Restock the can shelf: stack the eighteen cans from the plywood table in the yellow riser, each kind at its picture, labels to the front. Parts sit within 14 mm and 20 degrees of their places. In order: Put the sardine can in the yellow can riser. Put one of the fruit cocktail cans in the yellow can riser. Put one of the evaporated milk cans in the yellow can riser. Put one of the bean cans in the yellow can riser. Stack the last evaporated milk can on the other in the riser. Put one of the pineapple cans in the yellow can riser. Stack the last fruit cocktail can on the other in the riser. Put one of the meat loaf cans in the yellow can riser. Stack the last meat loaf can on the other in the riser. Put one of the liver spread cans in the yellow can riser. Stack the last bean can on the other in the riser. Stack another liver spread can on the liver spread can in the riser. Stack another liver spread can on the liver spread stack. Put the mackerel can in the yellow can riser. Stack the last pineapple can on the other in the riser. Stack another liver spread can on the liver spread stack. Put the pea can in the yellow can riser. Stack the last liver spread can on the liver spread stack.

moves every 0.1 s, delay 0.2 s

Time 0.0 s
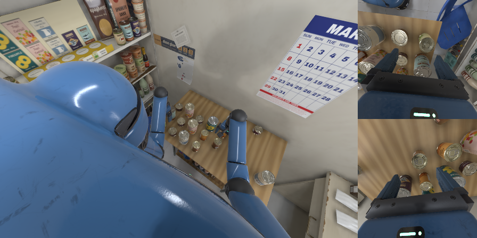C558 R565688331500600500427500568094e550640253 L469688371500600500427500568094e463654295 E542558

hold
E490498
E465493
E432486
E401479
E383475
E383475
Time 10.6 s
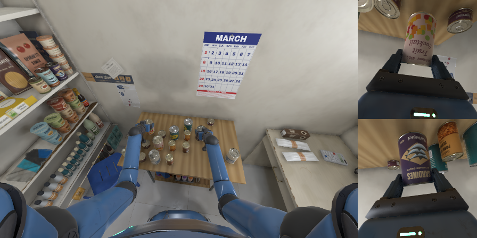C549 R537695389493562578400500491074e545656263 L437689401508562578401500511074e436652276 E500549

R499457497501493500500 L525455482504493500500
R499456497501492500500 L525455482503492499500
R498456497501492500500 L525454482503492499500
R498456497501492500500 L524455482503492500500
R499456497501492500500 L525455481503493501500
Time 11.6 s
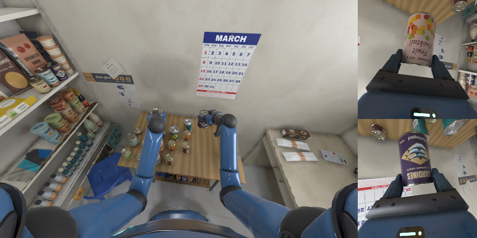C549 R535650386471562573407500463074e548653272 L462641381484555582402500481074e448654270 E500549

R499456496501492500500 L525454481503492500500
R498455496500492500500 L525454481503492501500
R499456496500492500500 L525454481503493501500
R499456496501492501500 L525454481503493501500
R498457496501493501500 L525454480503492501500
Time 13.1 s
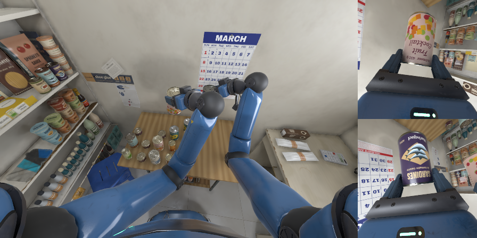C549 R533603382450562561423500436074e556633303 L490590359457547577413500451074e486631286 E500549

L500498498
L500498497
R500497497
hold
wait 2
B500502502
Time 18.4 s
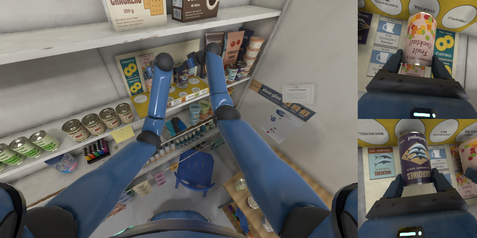C549 R500597434445562556429500430074e539592327 L457595411461562568413500451074e463616315 E500549

R501509498 L501509497
R500504498 L500505498
R500501498 L500502498
hold
hold
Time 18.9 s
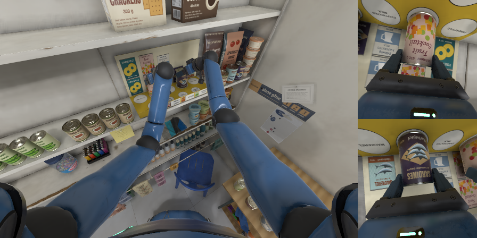C549 R500605436445561557429500430074e538596327 L457604412461561569413500451074e461620313 E500549

hold
R500502499499500500511 L500504499499500499511
hold
hold
L500502499
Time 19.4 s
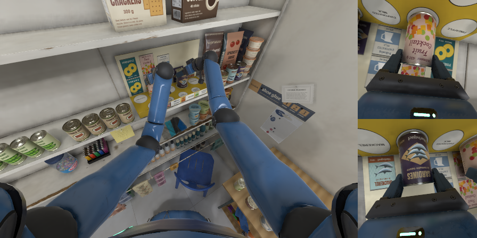C549 R500605436445561557429500430074e539595327 L457604412461561569413501451074e461620314 E500549

hold
R500500499
R502498497 L501498498
R505497494 L503497494
R510494490 L506494489
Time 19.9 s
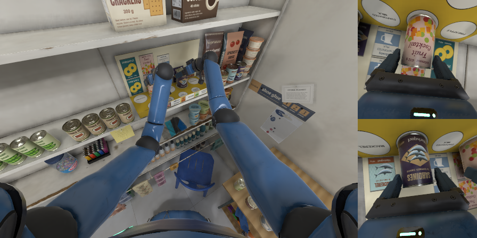C549 R500606435445562556429500430085e539596327 L457605412462562569413500451085e461620313 E500549

R516490484 L510491483
R522488476 L515489475
R528488468 L520488467
R530492461 L523491462
R529498456 L524497458
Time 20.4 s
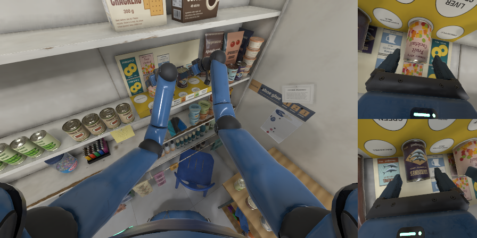C549 R508602426445562556428500430085e542603324 L462601402462562569413501451085e464622311 E500549

R527503454 L524503457
R527505454 L524506458
R526509455499500500496 L524509459499501501509
R526513457 L525512460499502500500
R526519460499501499500 L525518464499503500500
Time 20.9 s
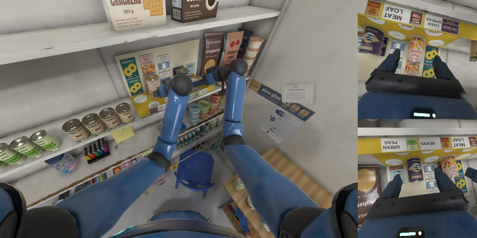C549 R523602402445561557428500430085e551621314 L475601380462561569413501451085e472629301 E500549

R526526464499502499500 L524524468499506500500
R525534470499503499500 L523531474499509499500
R523540475498504499500 L521537480498511499500
R521543479498504499500 L519541484498513500500
R521545481498504499500 L518544487498515499500
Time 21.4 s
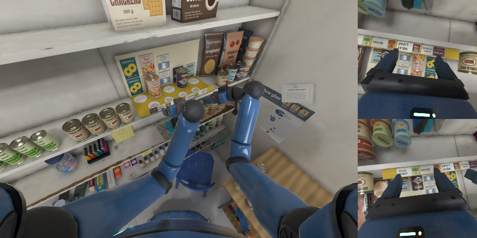C549 R537616383448563558425500434081e557637299 L488614362471563572408500462094e474640285 E500549

R521545481498505498500 L519545488498515499500
R521545480498505498500 L519545488498515499500
R521545481498505499500 L519545487498515500500
R521545481498505499500 L520544487497515500500
R522545481498505498500 L520544487497515500500
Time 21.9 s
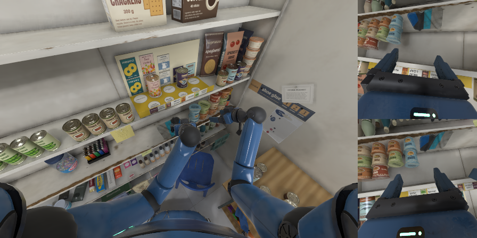C549 R549641372455566560420500440081e557650278 L499639355492566575401500489094e463651269 E500549

R522545481498505498500 L519545487498515500500
R521545481498505499500 L518545487498515500500
R521545480499505499500 L518544487498515500500
R521545480499505498500 L519544487498515500500
R521545481498505498500 L519545486498516500500
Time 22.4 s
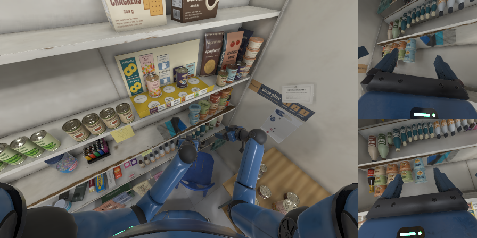C549 R561666361462569562414500448081e554657259 L509664348512569571401499517094e451657256 E500549

R520541482498505499500 L517541487498514500500
R518536484498505499500 L514535490498512500500
R514528488 L511526492499509500500
R509519492499502499500 L506517494499506500500
R504510496 L504509497
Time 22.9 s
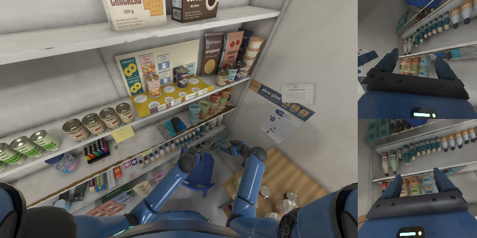C549 R571688351469571563410500456081e549658247 L518686341529571564409500542094e445658249 E500549

R501503498 L501503499500501500500
hold
hold
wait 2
L500499501
R501500502 L502500502
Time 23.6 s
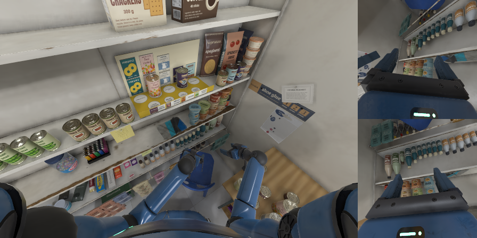C549 R573692349471572563410500457081e548659245 L519689340532572562411500545094e444658248 E500549

R502500502
hold
L500499500
hold
B500499500
B498498497
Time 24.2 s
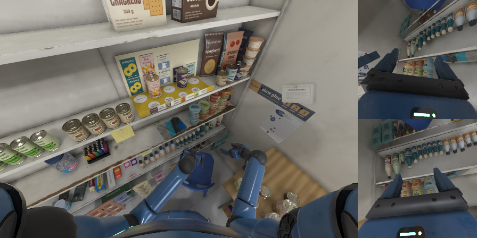C549 R573692350471572563410500457081e549659245 L520689340532572562411500545094e444658249 E500549

B493495491
B486491483
B479486476
B474482469
B469480463
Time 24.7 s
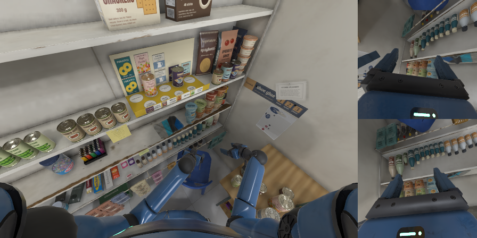C549 R574692349471572562410500457081e550658244 L521689339532572562411501545094e446658247 E500549

B465477457
B461475453
B459474450
B458474449
B457473448
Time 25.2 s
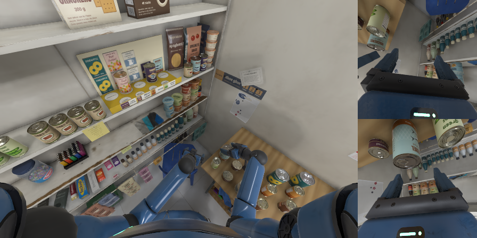C549 R573692350471572563410500457081e547659248 L520689340532572562411500545094e442658250 E500549

B458473449
B460474451
B462476454
B465478458
B470481463
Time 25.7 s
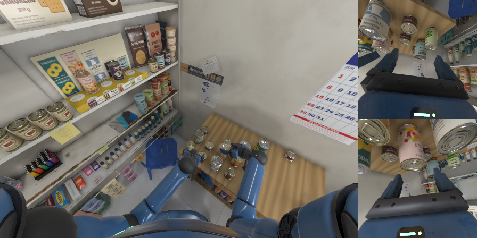C549 R573692350470572563410500457081e546659249 L520689340532572562411500545094e442658250 E500549

B476484470
B482487477
B488491484
B494496492
hold
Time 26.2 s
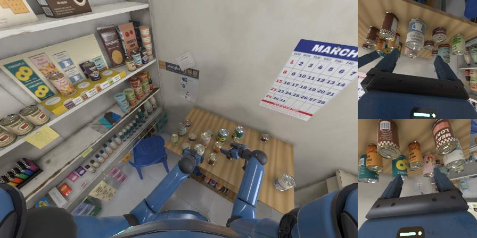C549 R573692350470572563410500457081e548659247 L520689341532572562411500545094e444658250 E500549

hold
hold
hold
hold
R501500499 L502500499
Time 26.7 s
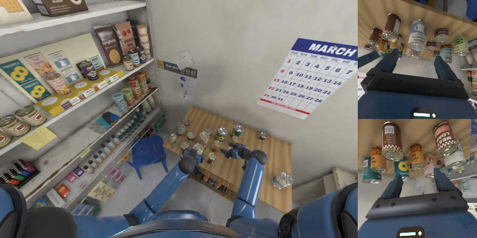C549 R574692350471572563410500457081e549659245 L520689340532572562411500545094e445658248 E500549

R498505503 L502504504502500499500
R494511509 L504510510504500498500
R490520517 L507520518506500497500
R487528523 L510527524507500497500
R487530524 L512529525506500497500
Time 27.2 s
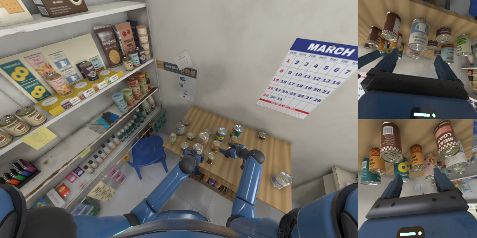C549 R572696353471572563410500457081e549659247 L522692343533568565411500545094e445658249 E500549

R488527523 L512526524504500498500
R490522519 L510522519502500499500
R493517514 L507517514
R495511509 L504511509
R496506505 L502506506
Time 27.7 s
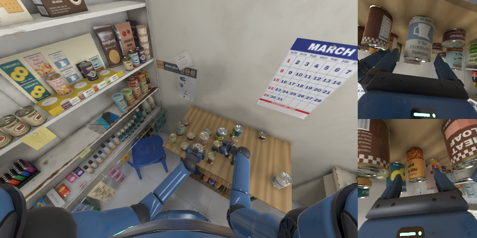C549 R565710365470572563410500457081e551658254 L527707355536562570411500545094e451657256 E500549

R498502503
R500500501
hold
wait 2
L500500500
R499500500
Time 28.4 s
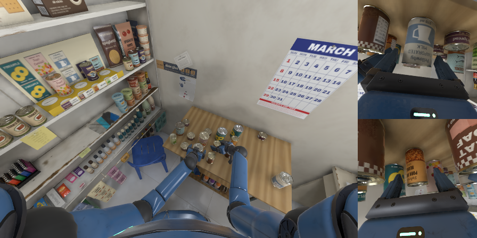C549 R564713367471572563410500457081e552657257 L528709358536562570411500545094e454656260 E500549

R498500500
hold
hold
hold
R500500500500500500461 L500500500500500500469
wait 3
